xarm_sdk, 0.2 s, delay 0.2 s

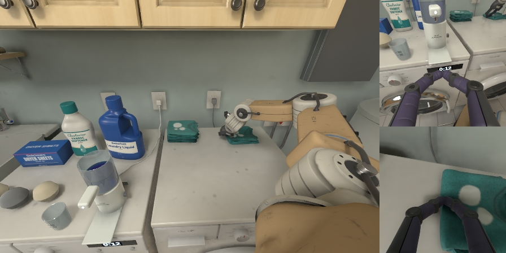R 393 -727 19, 41 -54 -74, -69 -71 15, 0, tips 0 -4 146, 0 6 148. L 338 31 61, 54 -73 -41, -81 -59 0, 0, tips 0 7 145, 0 -7 146. Base. Head -49 32. Camera 82 -70 500, 56 -64 -52, -75 -66 0
right.set_servo_cartesian([392.7, -726.9, 18.6, 168.9, -41.2, -36.5])
right.set_gripper_position(0)
right.move_thumb(0.0, -3.7, 146.2)
right.move_index(0.0, 6.1, 148.1)
left.set_servo_cartesian([338.1, 31.5, 60.7, 179.9, -65.6, -53.6])
left.set_gripper_position(0)
left.move_thumb(0.0, 6.7, 145.1)
left.move_index(0.0, -6.8, 146.0)
base.move(0.0, 0.0, 0.0)
head.move(-48.7, 31.5)

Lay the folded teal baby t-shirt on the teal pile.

right.set_servo_cartesian([393.1, -726.8, 22.0, 168.9, -41.2, -36.5])
right.move_thumb(0.0, 18.1, 133.1)
right.move_index(0.0, -28.8, 125.3)
left.move_thumb(0.0, 3.9, 144.2)
left.move_index(0.0, -2.6, 144.4)
